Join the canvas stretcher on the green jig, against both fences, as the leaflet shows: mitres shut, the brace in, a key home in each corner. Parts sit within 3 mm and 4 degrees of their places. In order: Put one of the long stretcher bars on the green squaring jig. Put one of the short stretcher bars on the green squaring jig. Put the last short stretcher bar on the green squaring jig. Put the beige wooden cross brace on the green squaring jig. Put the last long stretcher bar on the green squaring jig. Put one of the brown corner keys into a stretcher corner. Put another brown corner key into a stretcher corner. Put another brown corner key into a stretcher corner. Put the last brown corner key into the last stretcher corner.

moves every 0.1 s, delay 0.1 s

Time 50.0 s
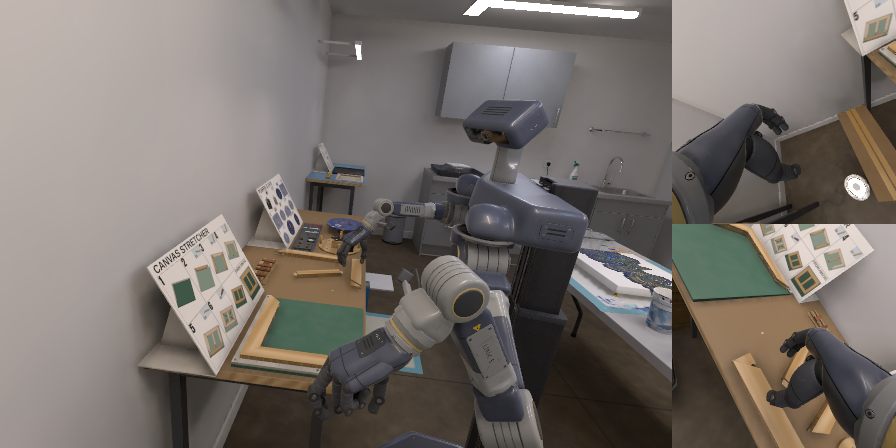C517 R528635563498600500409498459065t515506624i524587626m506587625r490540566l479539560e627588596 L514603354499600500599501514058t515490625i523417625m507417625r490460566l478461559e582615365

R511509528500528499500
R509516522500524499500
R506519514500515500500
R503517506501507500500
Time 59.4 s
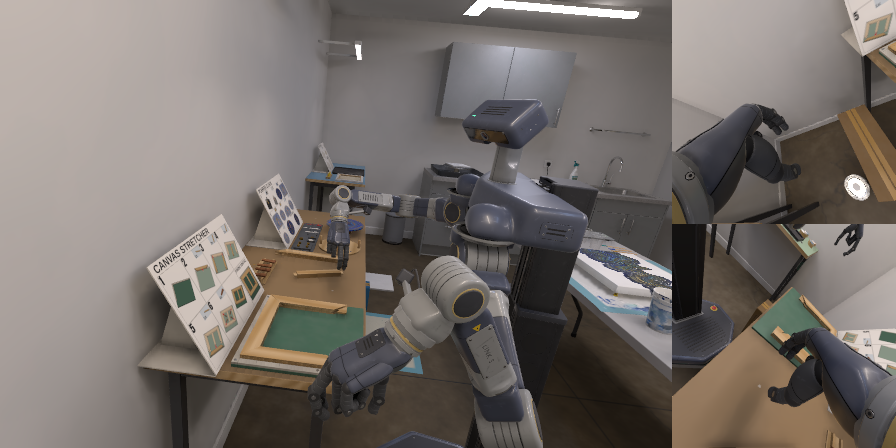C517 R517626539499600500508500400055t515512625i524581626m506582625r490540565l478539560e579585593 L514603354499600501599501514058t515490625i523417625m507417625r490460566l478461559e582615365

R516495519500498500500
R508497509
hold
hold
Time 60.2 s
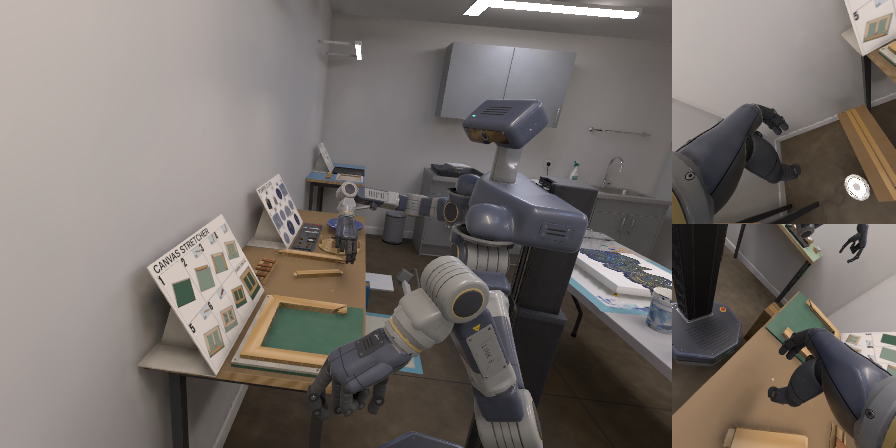C517 R522624546499600500510500401055t515512625i524581626m506582625r490540566l479539560e587584596 L514603354499600500599501514058t515490625i523417625m507417625r490460566l478461559e582615365

B522481518
B533473526
R498503506 B541467532
B545464535
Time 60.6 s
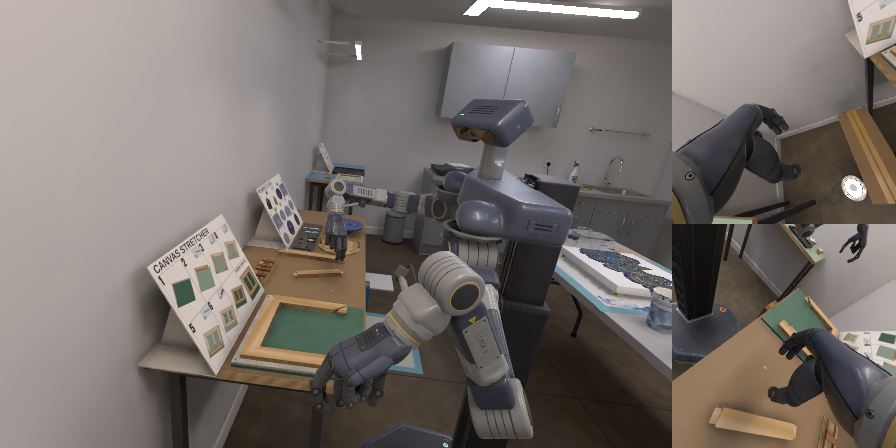C517 R510624551499600500516500401055t515512625i524582626m506582625r490540566l479539560e574584603 L514603359499600501598501520058t515490625i523417625m507417625r490460566l478461559e581615373

B545464536
B541468533
R503498497501500500500 B533473527
B523481519
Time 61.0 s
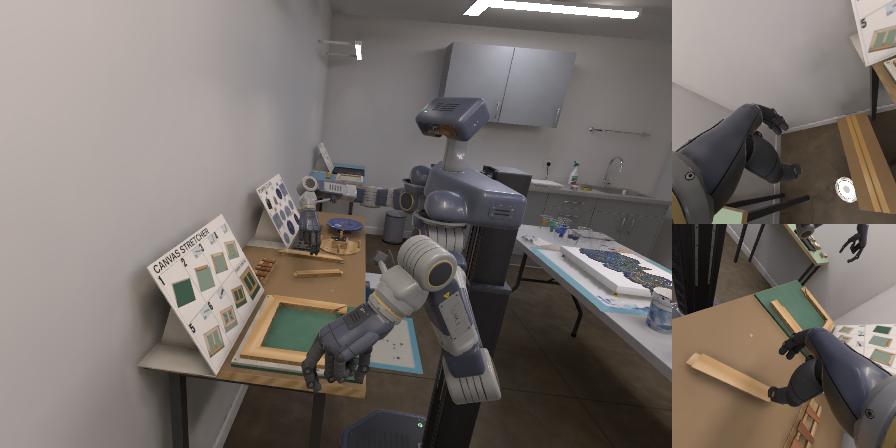C517 R486625559500600500526500403055t515512625i524582626m506582625r490540566l479539560e545584618 L510603369499600500595501530058t515490625i523417625m507417625r490460566l478461559e576615389

B512490510
R503498498
hold
hold
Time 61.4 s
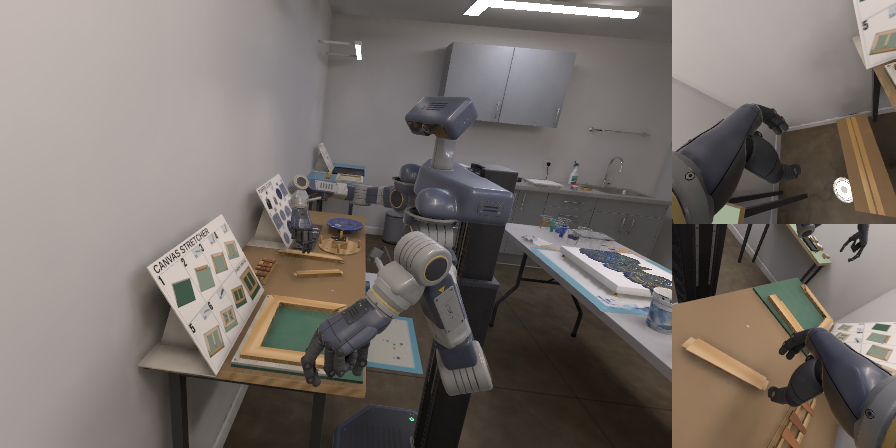C517 R481624561500600500529500404055t515512625i524582626m506582625r490540566l479539560e535584622 L510603371499600500595501532058t515490625i523417625m507417625r490460566l478461559e575615395

hold
hold
hold
hold
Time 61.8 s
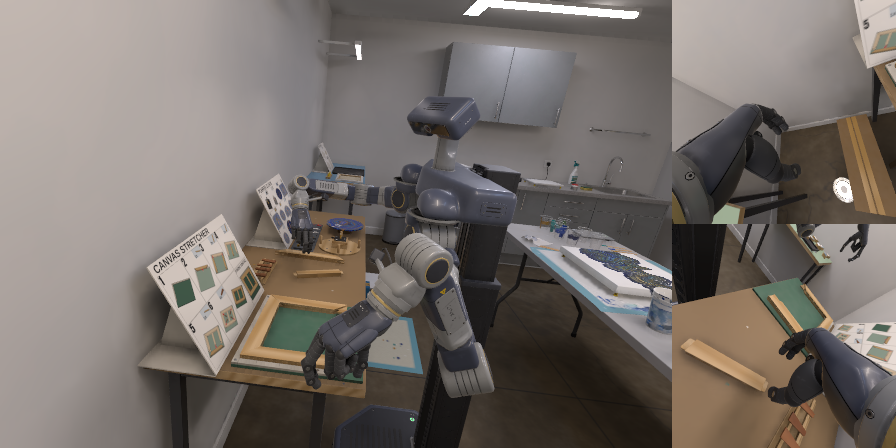C517 R481624560500600501529501404055t515512625i524582626m506582625r490540566l479539560e535584622 L510603370499600500595501532058t515490625i523417625m507417625r490460566l478461559e575615395

hold
hold
R501502500
R500512501
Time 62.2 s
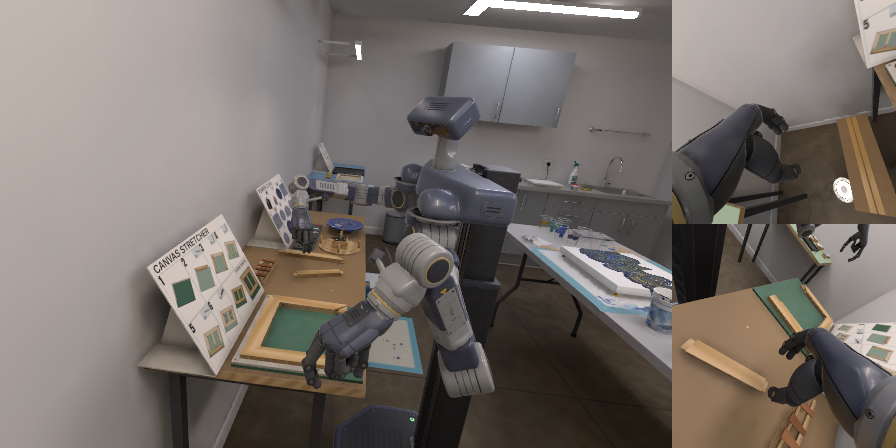C517 R481624560500600501529501404055t515512625i524582626m506582625r490540566l479539560e535584622 L510603370499600500595501532058t515490625i523417625m507417625r490460566l478461559e575615395

R500524501
R501535502e504517497
R501540502e505517497
R501532501
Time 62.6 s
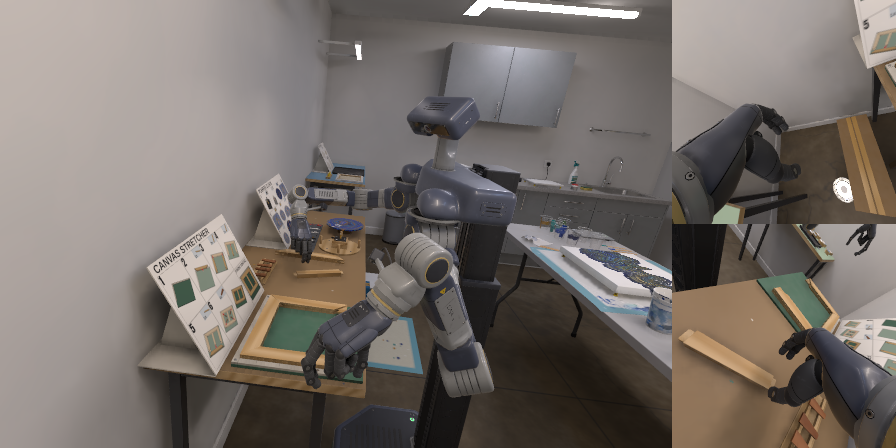C517 R481636561500600501529501404055t515512625i524582626m506582625r490540566l479539560e536589621 L510603370499600500595501532058t515490625i523417625m507417625r490460566l478461559e575615395

R501521501500501500500
R501510500
hold
R501500500
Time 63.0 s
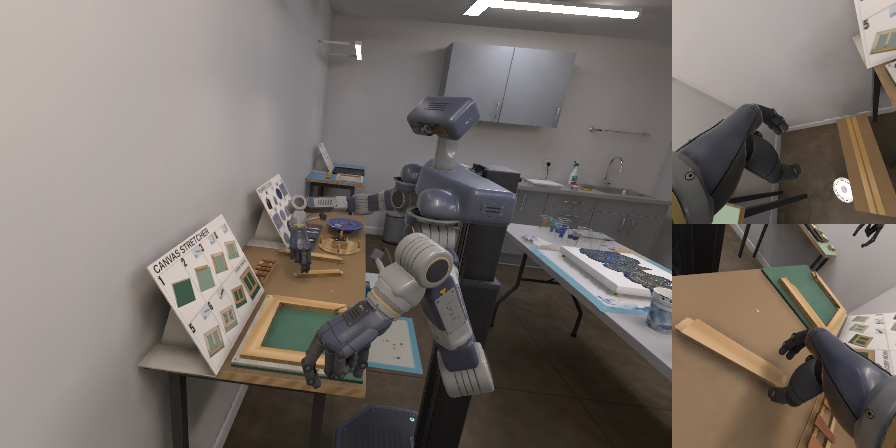C517 R481644561500600500528500404055t515512625i524582626m506582625r490540566l479539560e537594620 L510603370499600500595501532058t515490625i523417625m507417625r490460566l478461559e575615395

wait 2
R502509500t500508500i500492500m500492500
R503518500499499500500t500512500i500488500m500488500
R503517500i500487500m500488500
R501511501t500511500i500488500m500488500
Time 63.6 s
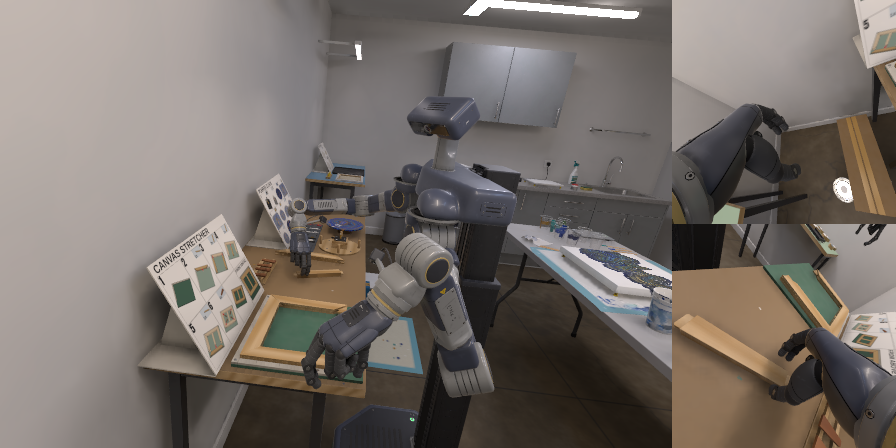C517 R481649561500600500528500404043t515518625i524575626m506575625r490540566l479539560e538596619 L510603370499600500595501532058t515490625i523417625m507417625r490460566l478461559e575615395

R501506501t500504500i500493500m500495500
R501502500t500504500i500495500m500495500
R501501500t501509497i499495498m500497498r500500499
Rt502523492i498489496m500491496r500500497l500500498
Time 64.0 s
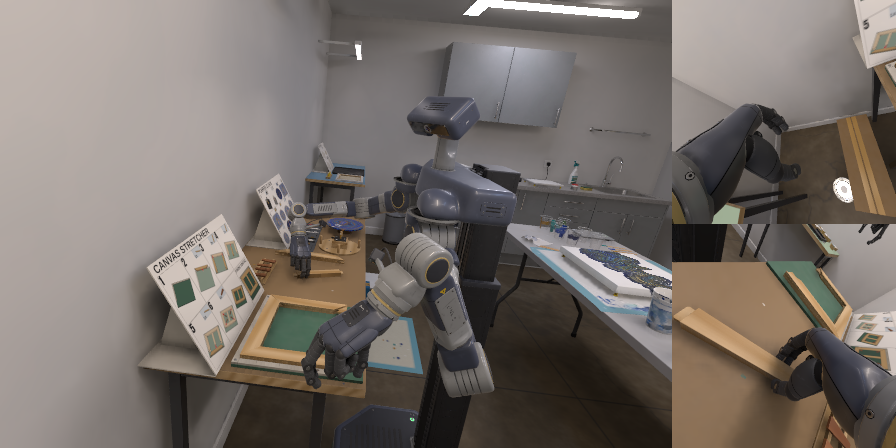C517 R481652561500600500529500404028t515524625i524566626m506567626r490540566l479539560e538598618 L510603370499600500595501532058t515490625i523417625m507417625r490460566l478461559e575615395

Rt504534487i497483494m499486494
Rr500500497l501500497
Rt504535485i497481493m499484493r500500497
Rt504534486i498482494l501501497
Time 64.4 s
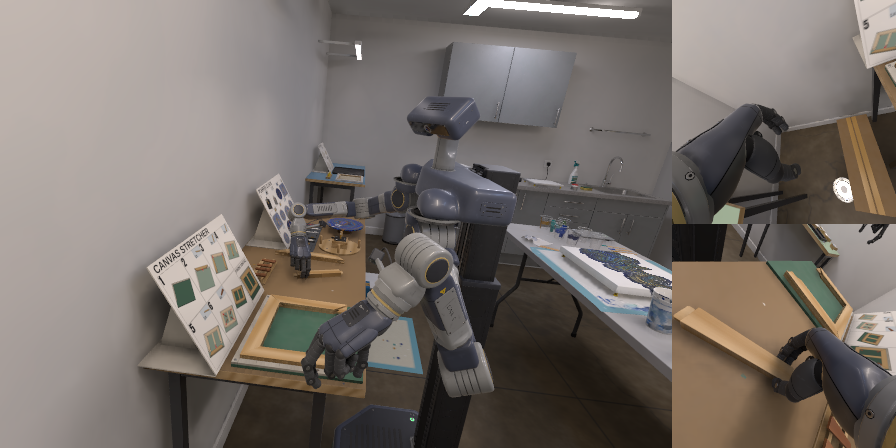C517 R481652561500600500529500404024t515526624i524565625m506565625r490540563l479539558e538598618 L510603370499600500595501532058t515490625i523417625m507417625r490460566l478461559e574615395

Rt504532487i498483494m500486494r500500497
Rt504530489i498484495m500487495r500500497l500500498
Rt503527490i497485495m500488495l500500498
Rt503525492i498487496m499489496r500501497l500500498
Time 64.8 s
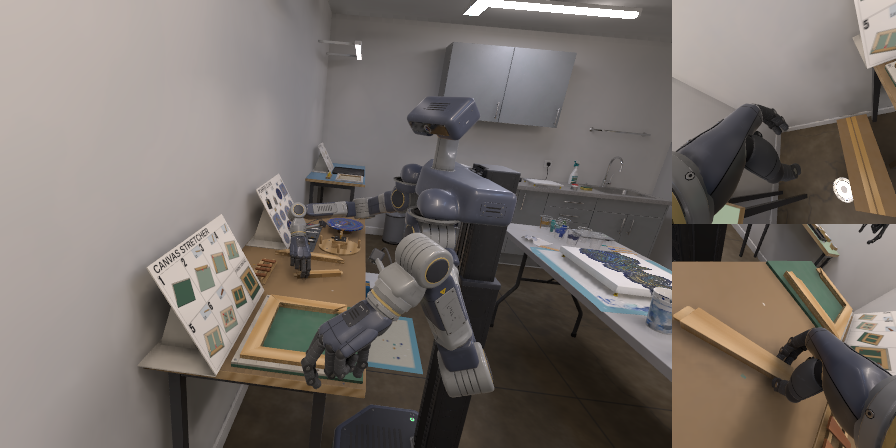C517 R481652561500600500529500404024t515526624i524565625m507566625r490540559l479540554e538598618 L510603370499600500595501532058t515490625i523417625m507417625r490460566l478461559e575615395

Rt502522493i498488496m499490496l500501498
Rt502521494m499491497l500501498
Rt502520494i498489497m500492497r500501499
Rl500501499
Rt503523493i499488496m500491496r500501499
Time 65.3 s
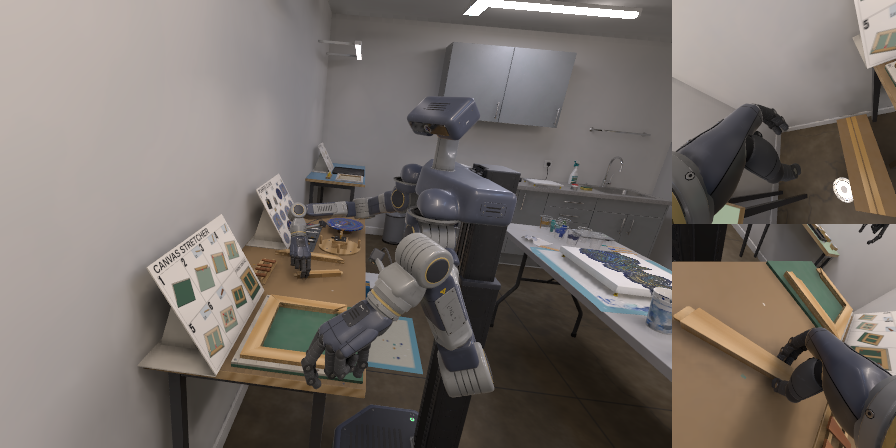C517 R481652561500600500529500404025t515526624i523565625m506566625r490541557l478541551e538598618 L510603370499600500595501532058t515490625i523417625m507417625r490460566l478461559e575615395

Rt503526492i499486496m499489496r499501499
Rt503528490i498485495m499488495
Rt503529490r499501499
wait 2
R500488498t503528490r500501500e498492503
R500476494500501500500e496487504
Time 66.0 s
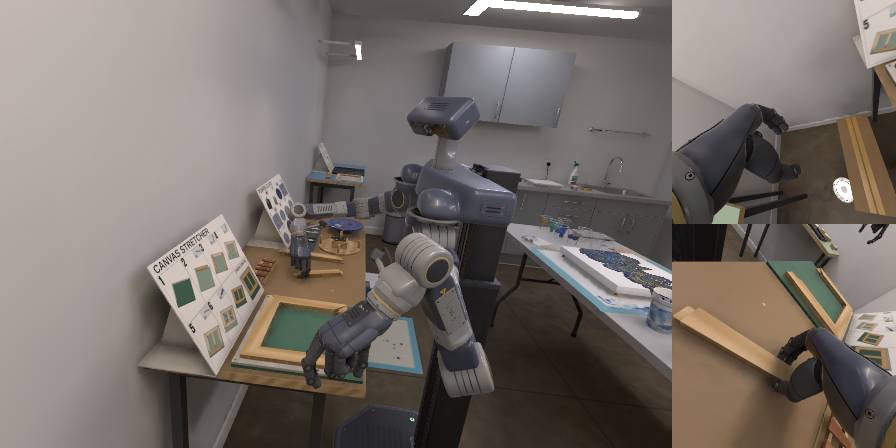C517 R481651561500600500529499404024t514526624i524565625m506566625r489543556l478542551e538598618 L510603370499600500595501532058t515490625i523417625m507417625r490460566l478461559e575615395

R499468482500503500500t503526491e491486501
R498467468500504500500e485488497
R497475455500505500500e479491492
R497485447500506500500i498486496m500489496e475495487
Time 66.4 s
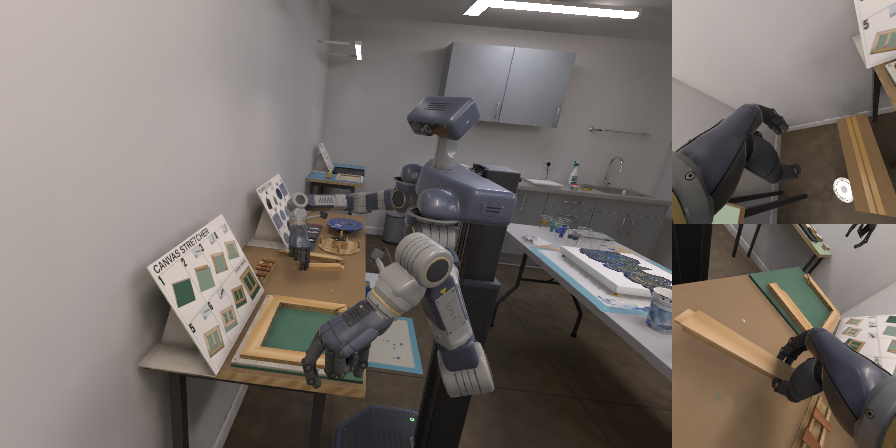C517 R481638550500600500524500403024t514526624i524565625m506566625r490543556l478542551e534592619 L510603370499600500595501532058t515490625i523417625m507417625r490460566l478461559e575615395

R496493443500506500500t503525492e472498482
R496497441500506501500e470499478
R496499441499507501500e470499475
R497499441499507500500e469497471
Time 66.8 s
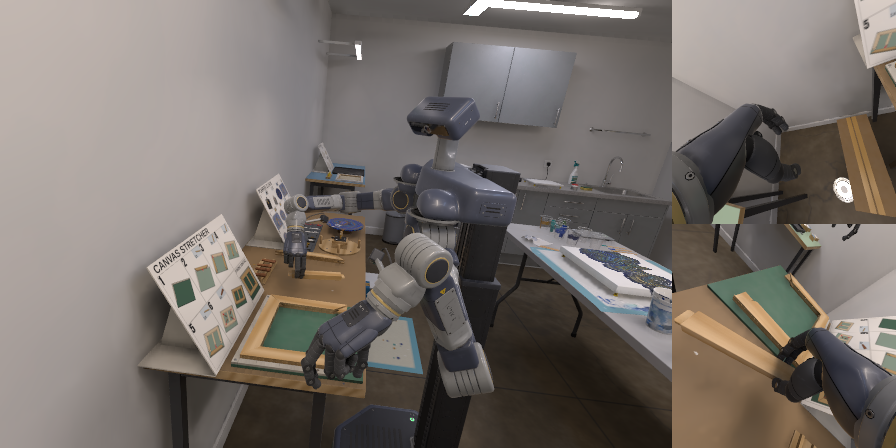C517 R479636525500600500515500401025t514526624i523565626m507566625r490543556l478542551e522591611 L510603370499600500595501532058t515490625i523417625m507417625r490460566l478461559e575615395

R496500441500507500500t503523493i499487496m499490497e469497467
R496500440500507501500e469496462
R496500441499507501500m499490496e472495461
R496500444499507501500t503522493i498488496e475495459
